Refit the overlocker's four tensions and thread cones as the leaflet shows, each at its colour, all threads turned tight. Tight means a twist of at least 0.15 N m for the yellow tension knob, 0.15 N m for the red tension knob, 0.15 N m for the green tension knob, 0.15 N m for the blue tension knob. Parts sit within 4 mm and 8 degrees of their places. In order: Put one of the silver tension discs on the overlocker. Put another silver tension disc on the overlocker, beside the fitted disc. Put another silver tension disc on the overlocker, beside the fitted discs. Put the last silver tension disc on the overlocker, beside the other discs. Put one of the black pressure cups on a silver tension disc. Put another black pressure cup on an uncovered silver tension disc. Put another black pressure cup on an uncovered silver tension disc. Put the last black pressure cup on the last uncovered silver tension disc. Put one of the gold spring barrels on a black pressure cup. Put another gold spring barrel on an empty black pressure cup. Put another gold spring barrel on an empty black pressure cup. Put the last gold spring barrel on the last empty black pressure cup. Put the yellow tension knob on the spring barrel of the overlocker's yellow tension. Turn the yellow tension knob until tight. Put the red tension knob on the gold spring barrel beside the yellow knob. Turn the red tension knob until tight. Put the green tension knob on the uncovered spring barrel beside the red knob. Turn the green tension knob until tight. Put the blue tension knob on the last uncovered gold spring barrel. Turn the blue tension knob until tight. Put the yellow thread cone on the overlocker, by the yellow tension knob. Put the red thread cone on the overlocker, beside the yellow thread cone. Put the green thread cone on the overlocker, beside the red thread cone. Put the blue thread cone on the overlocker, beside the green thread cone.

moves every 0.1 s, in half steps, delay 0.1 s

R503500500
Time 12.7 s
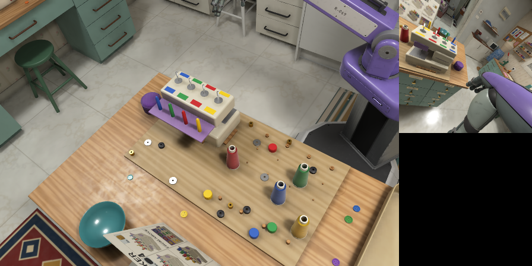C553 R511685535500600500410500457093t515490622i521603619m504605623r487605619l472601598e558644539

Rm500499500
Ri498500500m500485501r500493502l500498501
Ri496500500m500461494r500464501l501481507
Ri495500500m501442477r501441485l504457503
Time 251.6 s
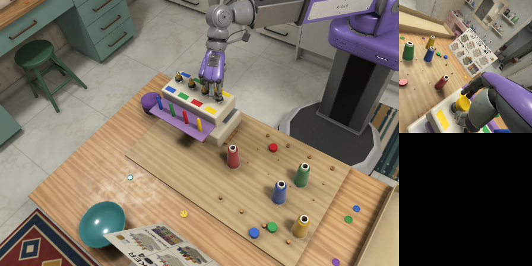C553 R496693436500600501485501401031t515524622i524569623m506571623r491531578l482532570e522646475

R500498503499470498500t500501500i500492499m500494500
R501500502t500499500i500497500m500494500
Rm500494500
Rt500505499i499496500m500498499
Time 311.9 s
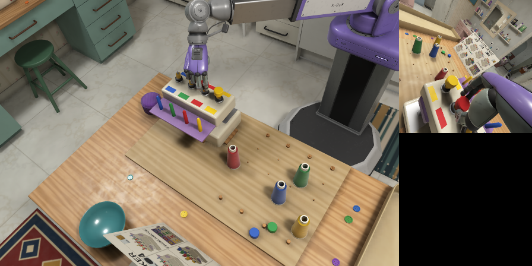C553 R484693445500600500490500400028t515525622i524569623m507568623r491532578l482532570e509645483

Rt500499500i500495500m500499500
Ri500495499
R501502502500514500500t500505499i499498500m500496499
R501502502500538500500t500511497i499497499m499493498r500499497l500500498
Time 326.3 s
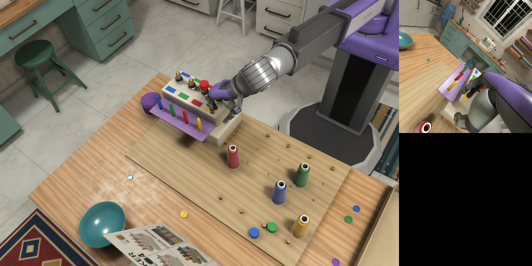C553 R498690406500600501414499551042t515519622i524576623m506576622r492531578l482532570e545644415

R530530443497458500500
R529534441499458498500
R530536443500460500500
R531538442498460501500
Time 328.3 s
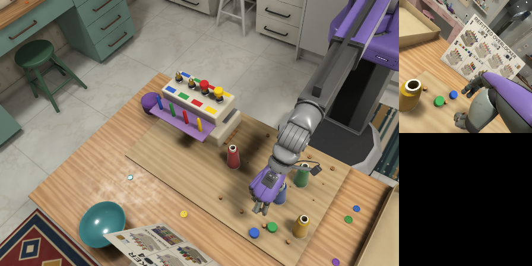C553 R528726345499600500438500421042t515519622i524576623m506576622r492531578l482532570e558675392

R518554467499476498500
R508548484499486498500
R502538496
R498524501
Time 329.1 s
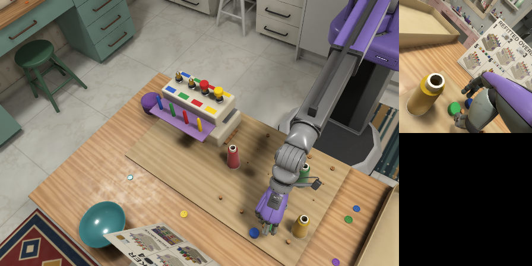C553 R531739339500600500450500413042t515519622i524576623m506576622r492531578l482532570e557684388

hold
hold
R498500504
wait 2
R500498503
hold
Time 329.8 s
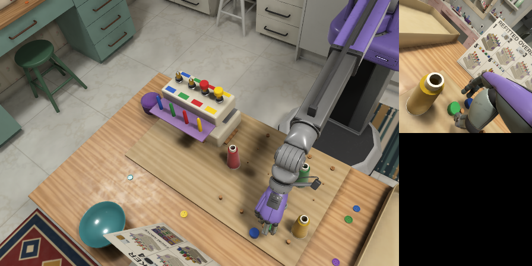C553 R530739339500600500450500413042t515519622i524576623m506576622r492531578l482532570e557684389

hold
hold
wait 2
R501518502
R501536502
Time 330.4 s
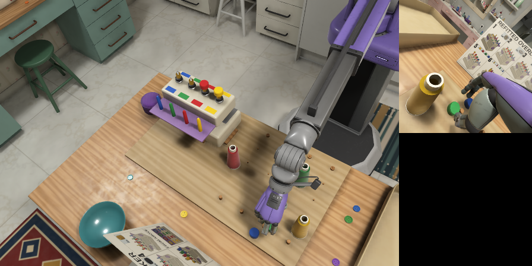C553 R530739339500600500450500413042t515519622i524576623m506576622r492531578l482532570e557685389

R501546502
R500540503
R500530503
R500518503
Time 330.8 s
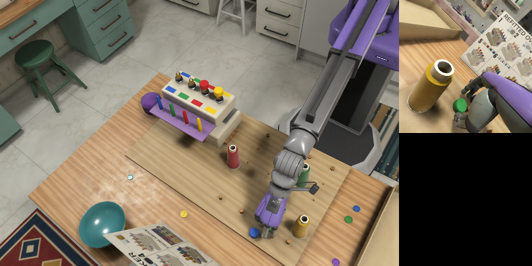C553 R530747339500600500450500413042t515519622i524576623m506576622r492531578l482532570e557692388

R500510503
R500506503
hold
Rt500502500i500499500m500499500
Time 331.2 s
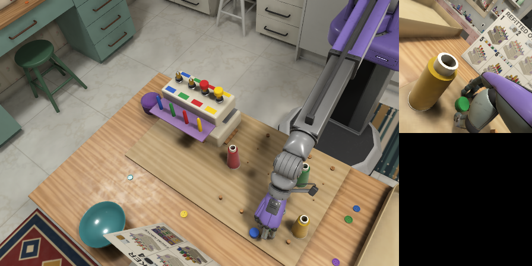C553 R530749339500600500450500413042t515519622i524576623m506576622r492531578l482532570e557693388

Rt500505500i500496500m500496500
hold
Rt500504500i500496500m500496500
Rt500504500i500496500m500496500
Rt500504500i500496500m500496500
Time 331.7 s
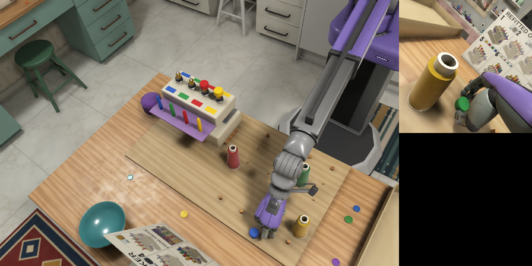C553 R530749339500600500450500413033t515524622i524572623m506572622r492531578l482532570e557693388

Rt500504500i500496500m500496500
Rt500504500i500496500m500496500
Rt500499500i500496500m500496500
Rt500504499i499499500m500499500
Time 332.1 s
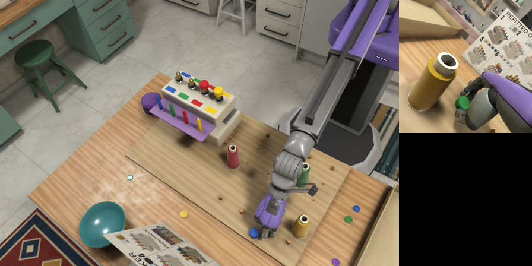C553 R530749339500600500450500413027t515526622i524568623m506569623r492531578l482532570e557693388

Rt501511497i499496499m500497499r500499497l501499498
Rt502519494i499494499m500494498r500499496l501499496
Rt502519494i499492498m500492497r500499496l502499496
Rt502518494i499490498m500490497r500499496l502500496
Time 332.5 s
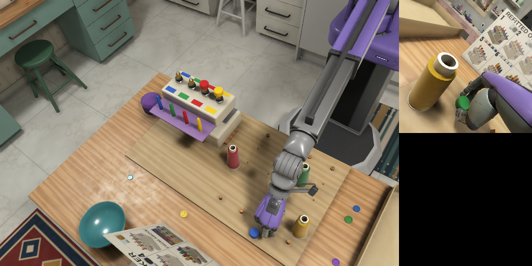C553 R530749339500600500450500413024t515529622i524568623m506568623r492530575l482531568e557693388

Rr500499496l502500496
Rr500499496l501499496
Rr500499496l501499496
Rr500499496l500499496
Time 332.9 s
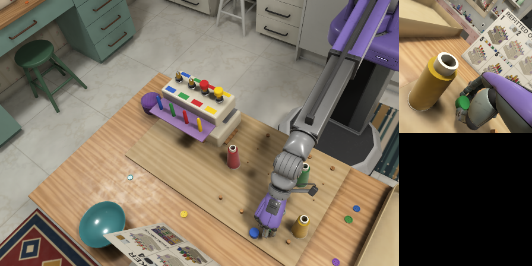C553 R530749339500600500450500413024t515528622i524567623m506567623r492529571l484530562e557693388

R501494502
R501482502r500499496l500500498
R496466508500498500500r500499496l500501498
R492450519
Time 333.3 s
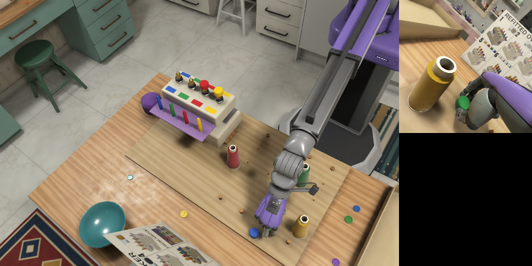C553 R530746339500600500451500413024t515528622i524567623m506567623r492528567l483530558e557691389

R480436537500498500500
R470432560500496500500r500501498
R457432579
R453438590500496500500
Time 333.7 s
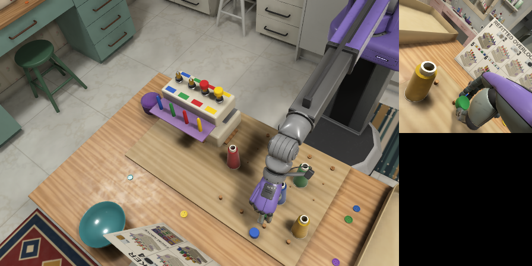C553 R525733350499600500453500412024t515528622i524567623m506567623r492528565l483531557e552679399

R448440594500494500500r499501498
R447442597500494500500
R445442596500494500500
R446444595500494500500
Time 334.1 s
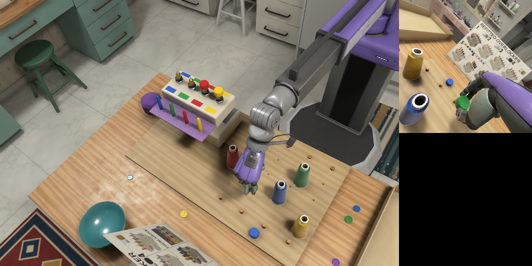C553 R514721368499600500456499410024t515528622i524567623m506567623r492529565l483531557e543669416

R448442594502494499500
R448442591502494499500
R447440592
R447438592500496500500
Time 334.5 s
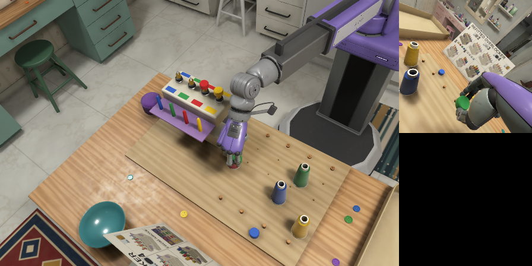C553 R504709387499600500460500409024t515528622i524567623m506567623r492529565l483531557e534659432

R448438594500494500500
R448440594500494500500
R449444595500494500500
R449446598500494500500
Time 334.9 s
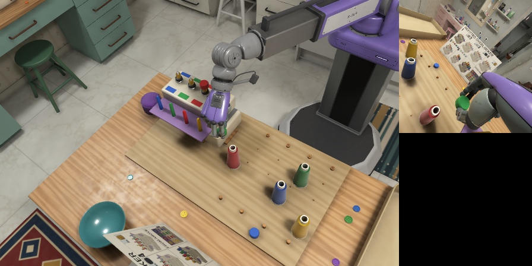C553 R494697405499600499463499407024t515528622i524567623m506567623r492529564l483531557e525649449

R450450600
R449456603502496499500
R452460603502494499500
R452464606502494499500
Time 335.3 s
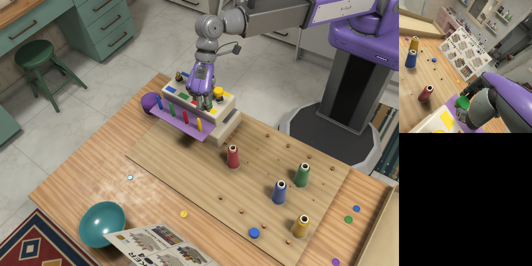C553 R484687425500600499467499406024t515528622i524567623m506567623r492529564l483531557e515641466

R454470609500494500500
R454476609500494500500
R458488601
R465500584503496500500
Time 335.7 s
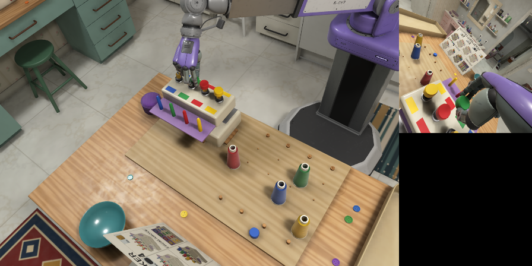C553 R475682446500600499470499405024t515528622i524567623m506567623r492529564l483531557e506637484

R477514560
R490524530
R497524510500500500500
R501518502
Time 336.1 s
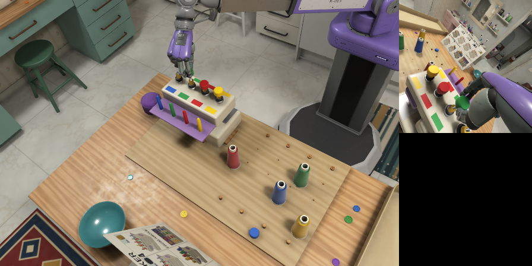C553 R472686454500600500472500404024t515528622i524567623m506567623r492529564l483531557e503640490

hold
hold
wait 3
R503502500m499490496r500500498l501500500
R504502499
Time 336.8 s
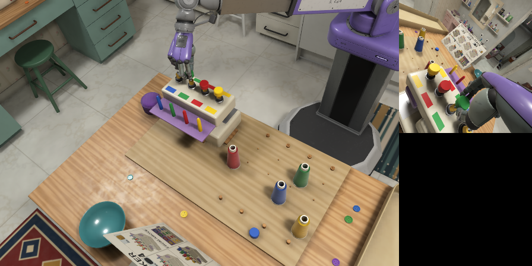C553 R472687454499600500471500404024t515528622i524567623m506567623r492529564l483531557e503641490

hold
hold
hold
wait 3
R502508506
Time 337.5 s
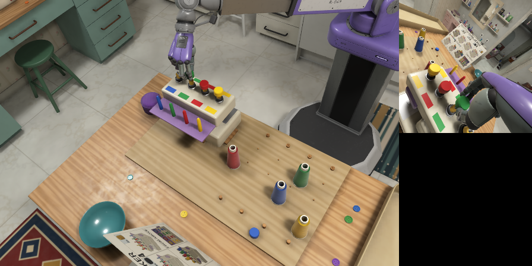C553 R472687454499600500471500404024t515528622i524567623m506567623r492529564l483531556e503641490

R502514509
R502514506
R502510503
R501508502
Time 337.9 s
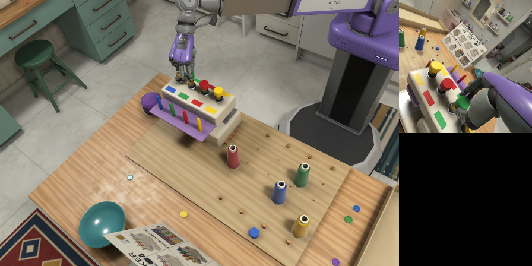C553 R472690455500600500471500404024t515528622i524567623m506567623r492529564l483531556e503643491

R501508502
R501506502
Rt501517494
hold
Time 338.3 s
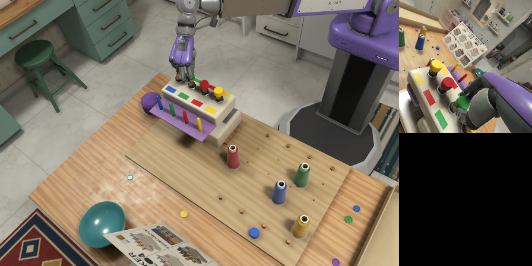C553 R472691455500600500471500404024t515528622i524567623m506567622r492529564l483531556e503644491

hold
R501504502
R501506502
R501506502
R501504502500504500500
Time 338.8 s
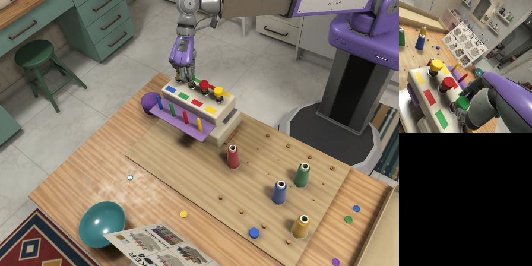C553 R472692455500600500471500404024t515528622i524566623m505567622r492529564l483531556e503645491

R501504502500524500500
R501504502500552500500
R502504503500580500500
R504504502500600500500
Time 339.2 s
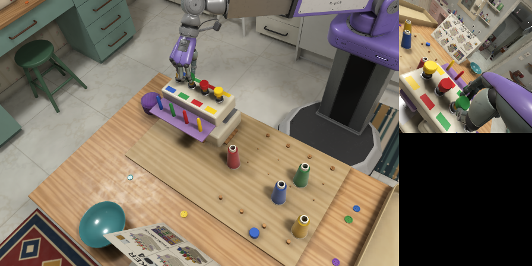C553 R472692455500600500444500417023t515528622i524566623m506567622r492529564l483531556e511645488

R504504502500610503500
R503504500500614503500
R503504500501614502500
R501504502501614502500
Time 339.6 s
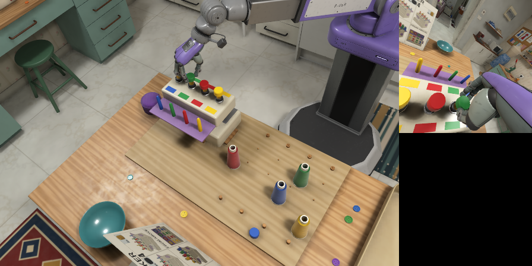C553 R472692454500600500402500479023t515529621i524567623m506567622r492529564l483531556e524645476

R501504502501612502500
R501504502501614502500
R501504502503614500500
R503502500502614499500
